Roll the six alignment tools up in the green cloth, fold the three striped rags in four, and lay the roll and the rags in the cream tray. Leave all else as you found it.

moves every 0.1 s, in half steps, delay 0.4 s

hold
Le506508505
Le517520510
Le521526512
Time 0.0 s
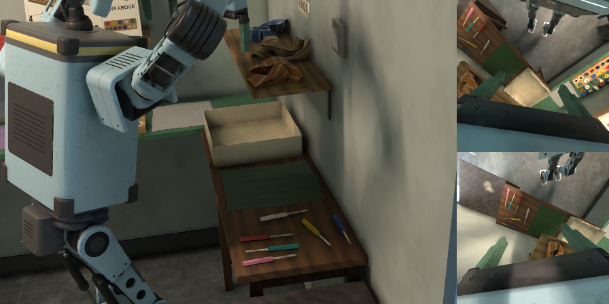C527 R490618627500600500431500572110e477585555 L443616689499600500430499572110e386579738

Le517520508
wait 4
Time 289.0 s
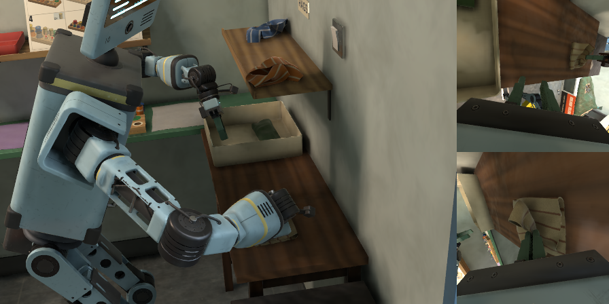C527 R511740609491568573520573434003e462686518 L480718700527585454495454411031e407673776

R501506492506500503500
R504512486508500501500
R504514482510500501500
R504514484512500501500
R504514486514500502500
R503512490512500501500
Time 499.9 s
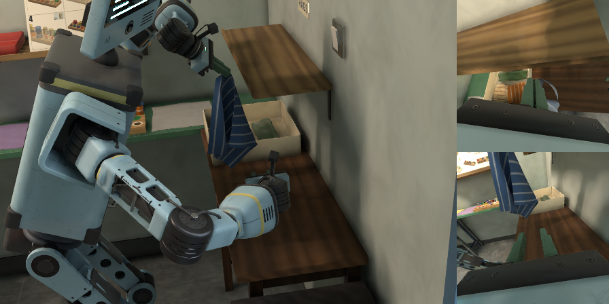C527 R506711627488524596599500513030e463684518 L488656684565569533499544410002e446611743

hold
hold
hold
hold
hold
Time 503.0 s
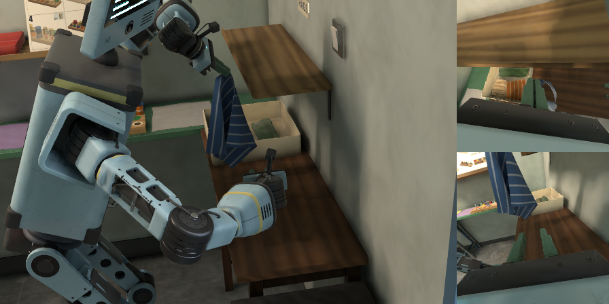C527 R505710630491524597600500509030e463684518 L488656685560570538511539409002e447611741

R492498515500506500500 L497502506494480499500
R494496513500506500500 L499500506492480499500
R494498515500506500500 L499500506492480499500
R494496515500506500500 L499500506492480499500
R492496515500506500500 L499500506492480499500
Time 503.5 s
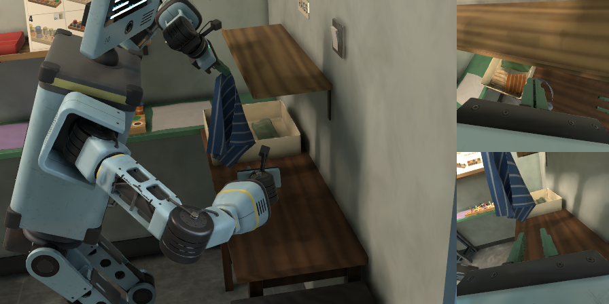C527 R503710634497524597600500503030e463683518 L487656687553572544529534410002e446607739

R492498515500506500500 L497500506494480499500
R494496515500506500500 L497500506494480499500
R494496513500504500500 L497500506494482497500
R492496513500504500500 L499502506492480497500
R490498515500506500500 L499500506492480499500e498496498
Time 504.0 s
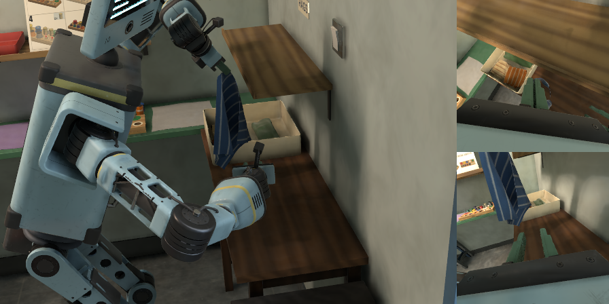C527 R502709638502524597600500498030e464683518 L487657688546575548544527415002e447607738

R492498515500506500500 L497500506494480499500e491484495
R492498515500506500500 L497500506494482499500e485476492
R494496515500506500500 L498500504492482499500
R495496511500504500500 L498500504494484499500
R495500508 L500500504496488500500
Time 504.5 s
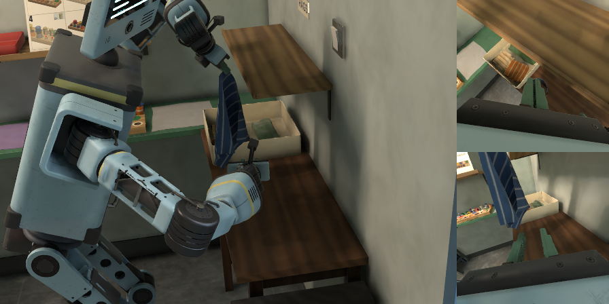C527 R499708642507524597600500493030e467680520 L487657690537578551561521424002e447606737

R498500504500502500500
L500500500
hold
hold
hold
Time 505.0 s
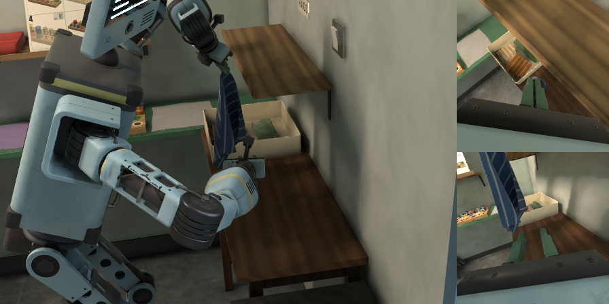C527 R498708645511524596599500489030e469677521 L486657691531580552570518431002e446604736

hold
hold
hold
hold
hold
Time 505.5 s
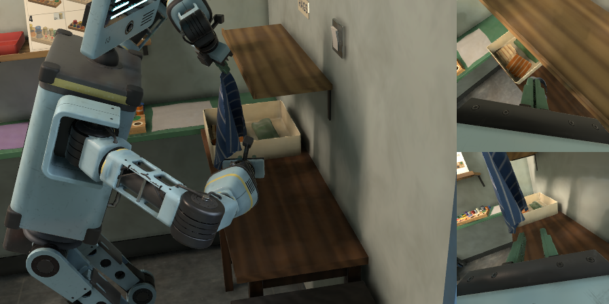C527 R498708645511524596599500489030e469677521 L486657691531580552570518431002e446604736

hold
hold
hold
hold
hold
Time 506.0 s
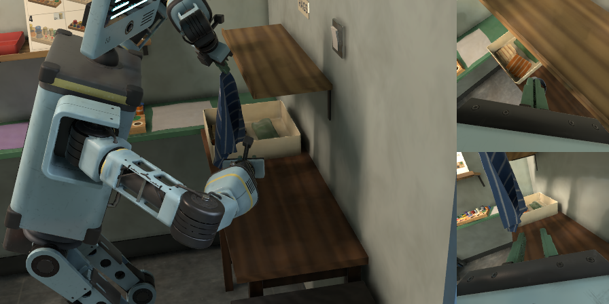C527 R498708645511524596599500489030e469677521 L486657691531580552570518431002e446604736

hold
hold
hold
hold
hold
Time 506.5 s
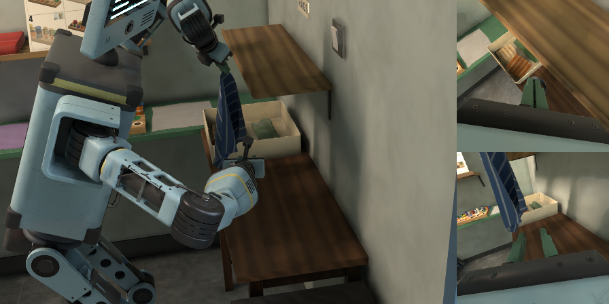C527 R498708645511524596599500489030e469677521 L486657691531580552570518431002e446604736

hold
hold
hold
hold
hold
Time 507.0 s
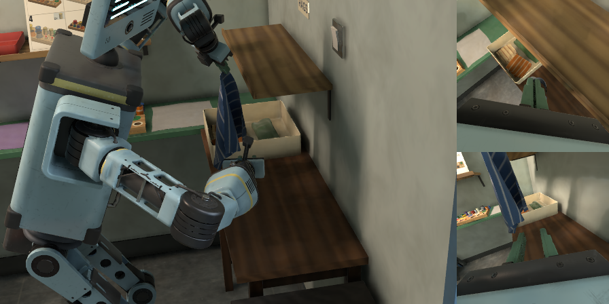C527 R498708645511524596599500489030e469677521 L486657691531580552570518431002e446604736

hold
hold
hold
hold
hold
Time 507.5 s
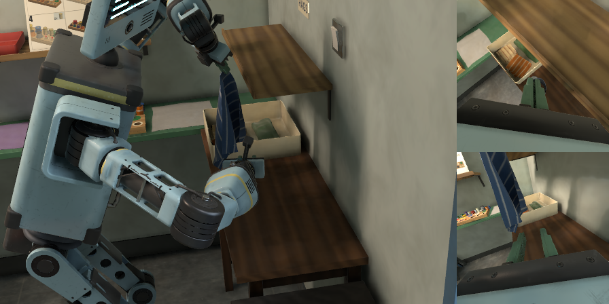C527 R498708645511524596599500489030e469677521 L486657691531580552570518431002e446604736

hold
hold
hold
hold
hold
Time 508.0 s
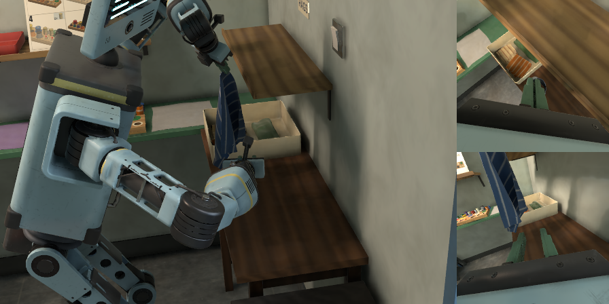C527 R498708645511524596599500489030e469677521 L486657691531580552570518431002e446604736

hold
hold
hold
R505498513502492500500
R507498525504484500500
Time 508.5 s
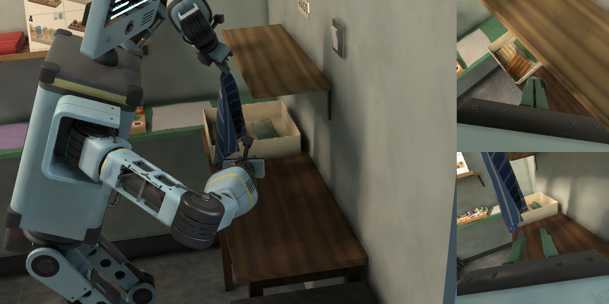C527 R498708645511524596599500489030e469677521 L486657691531580552570518431002e446604736

R510498539508476501500
R512496550510470501500
R512496556510468501500
R508496557510472501500e527526578
R502498555506482501500e523514565
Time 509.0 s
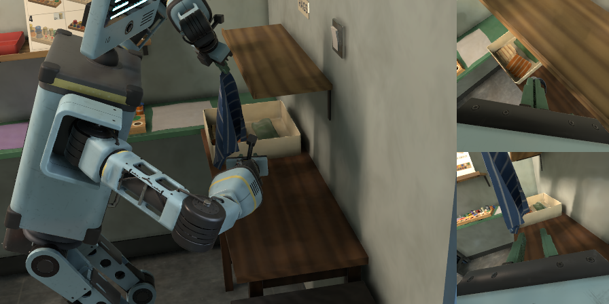C527 R500707650500521598600500500030e470684526 L486657691531580552570518431002e446604736

R498498550502490500500e518508552
R495502546e513506542
R493504543e510504533
R492504539e507504529
R490506533e505504527
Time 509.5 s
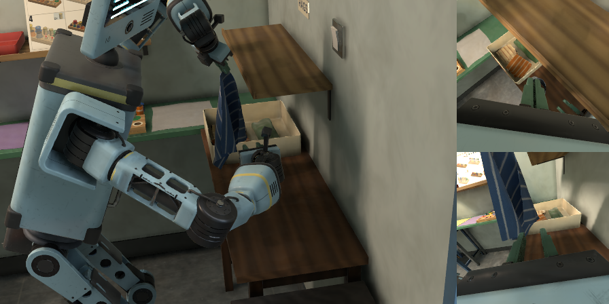C527 R501706664479514597598500522030e476692545 L486657691531580552570518431002e446604736

R493506525e504502521
R494506517e503502512
R497502508e501502506 L500500500
Re500500502
hold
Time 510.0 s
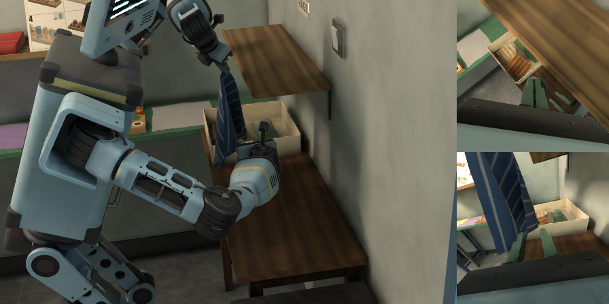C527 R499708674478514597598501522030e478693552 L486657691531580552570518431002e446604736

hold
hold
hold
hold
hold
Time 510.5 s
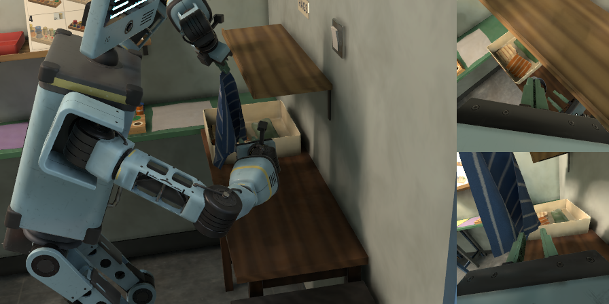C527 R499708675478515597598501522030e478693554 L486657691531580552570518431002e446604736

hold
hold
hold
hold
hold
hold
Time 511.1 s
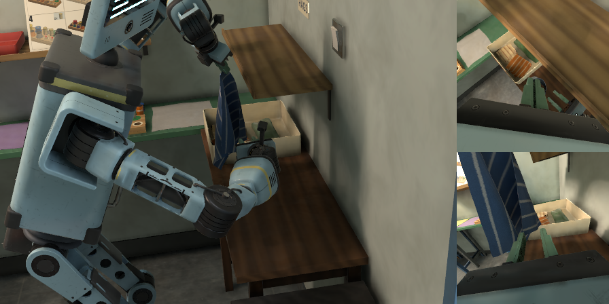C527 R499708675478515597598501522030e478693554 L486657691531580552570518431002e446604736

hold
hold
hold
hold
hold
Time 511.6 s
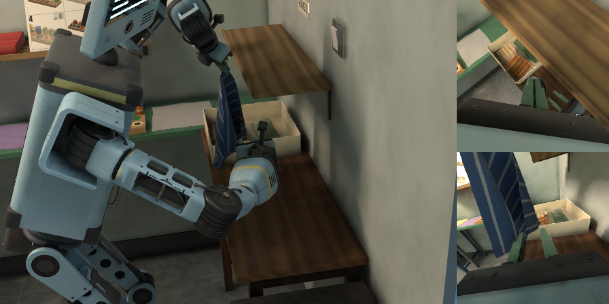C527 R499708675478515597598501522030e478693553 L486657691531580552570518431002e446604736

hold
hold
hold
hold
hold
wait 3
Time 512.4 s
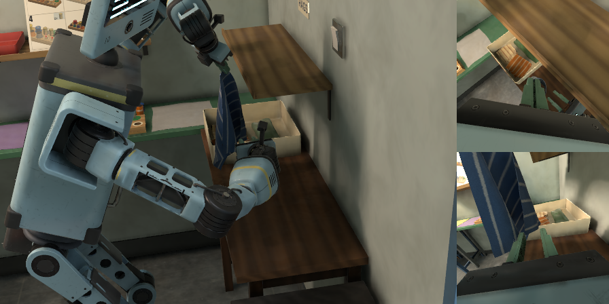C527 R499708675478515597598501522030e478693553 L486657691531580552570518431002e446604736

hold
hold
hold
hold
hold
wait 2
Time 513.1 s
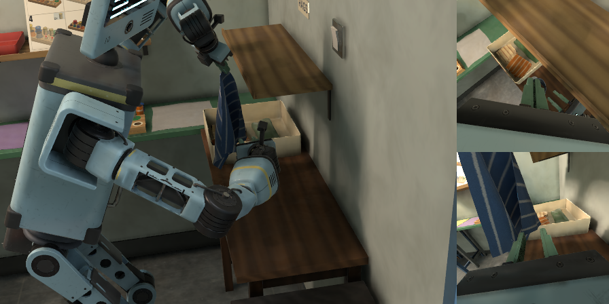C527 R499708675478515597598501522030e478693553 L486657691531580552570518431002e446604736

hold
hold
hold
hold
hold
